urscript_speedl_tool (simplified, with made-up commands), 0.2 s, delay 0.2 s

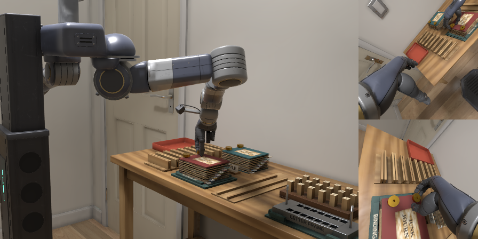R 87 369 1411, 0 100 -1, -7 1 100, 29, tips 15 24 124, 24 69 126, 6 68 125, -10 43 56, -22 41 51. L -266 184 1586, -10 99 -7, -92 -12 -37, 96, tips 15 12 123, 21 -106 124, 4 -106 125, -13 -107 122, -28 -104 102. Base. Camera 443, 0 18 98, 100 -2 0

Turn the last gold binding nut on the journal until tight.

right: speedl(in_tool([0.000, 0.000, 0.002, -0.03, -0.02, -1.50]), a=5)
right: rq_move(180)
right: set_thumb([0.000, 0.000, 0.000])
right: set_index([0.000, 0.000, 0.000])
right: set_middle([0.000, 0.000, 0.000])
right: set_ring([0.000, 0.000, 0.000])
right: set_little([0.000, 0.000, 0.000])
left: speedl(in_tool([0.000, 0.000, 0.000, 0.00, 0.00, 0.00]), a=5)
left: rq_move(0)
left: set_thumb([0.000, 0.000, 0.000])
left: set_index([0.000, 0.000, 0.000])
left: set_middle([0.000, 0.000, 0.000])
left: set_ring([0.000, 0.000, 0.000])
left: set_little([0.000, 0.000, 0.000])
set_base([0.000, 0.000, 0.00])
